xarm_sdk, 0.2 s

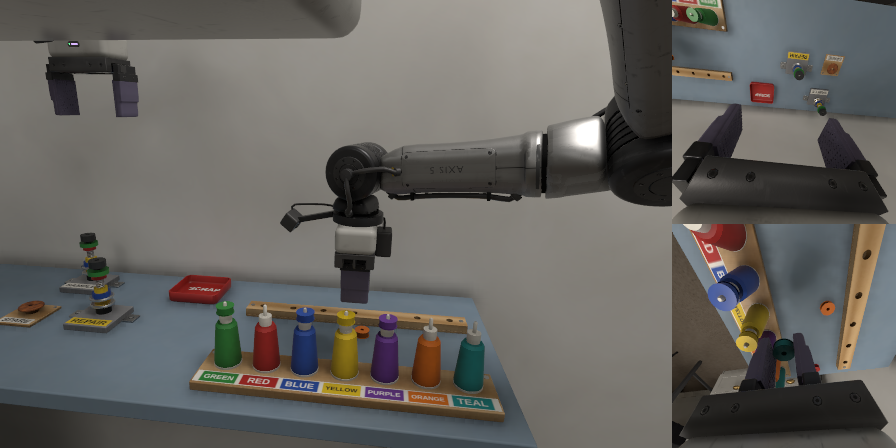R 388 -109 124, 1 0 -100, 100 8 0, 25. L 405 302 368, 0 0 -100, 0 100 0, 94. Base. Camera -161 -188 378, 94 19 -27, 20 -98 2
right.set_servo_cartesian([388.2, -108.8, 123.8, 179.7, 0.1, 94.7])
right.set_gripper_position(222)
left.set_servo_cartesian([405.1, 302.3, 368.1, -180.0, 0.0, -179.9])
left.set_gripper_position(850)
base.move(0.0, 0.0, 0.0)

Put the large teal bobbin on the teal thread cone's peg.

right.set_servo_cartesian([379.0, -157.1, 136.8, 179.9, 0.1, 94.7])
right.set_gripper_position(168)
left.set_servo_cartesian([404.9, 302.2, 368.0, -180.0, -0.1, -179.9])
base.move(0.1, 0.0, 0.0)
